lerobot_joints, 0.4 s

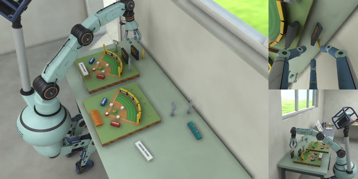R joints -4 34 39 -13 91 18, 624 -18 161, 7 -21 -97, 96 -25 12, 45, tips 0 -31 147, 27 15 147, -26 15 147. Torso joints 109. Base. Camera -220 -1094 1154, 41 53 -74, 78 -62 -1
{"j1.pos": -3.5, "j2.pos": 34.2, "j3.pos": 39.3, "j4.pos": -13.3, "j5.pos": 90.9, "j6.pos": 18.2, "grip.pos": 32, "thumb_x.pos": 0.0, "thumb_y.pos": -30.5, "thumb_z.pos": 146.7, "index_x.pos": 26.6, "index_y.pos": 15.2, "index_z.pos": 146.7, "middle_x.pos": -26.5, "middle_y.pos": 15.3, "middle_z.pos": 146.7, "t1.pos": 108.8, "forward.pos": 0.0, "left.pos": 0.0, "turn_left.pos": 0.0}

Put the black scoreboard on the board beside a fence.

{"j1.pos": -5.1, "j2.pos": 40.0, "j3.pos": 33.9, "j4.pos": -14.7, "j5.pos": 92.0, "j6.pos": 11.8, "grip.pos": 32, "thumb_x.pos": 0.0, "thumb_y.pos": -30.6, "thumb_z.pos": 146.7, "index_x.pos": 26.7, "index_y.pos": 15.2, "index_z.pos": 146.7, "middle_x.pos": -26.7, "middle_y.pos": 15.0, "middle_z.pos": 146.7, "t1.pos": 108.8, "forward.pos": 0.0, "left.pos": -0.1, "turn_left.pos": 0.0}
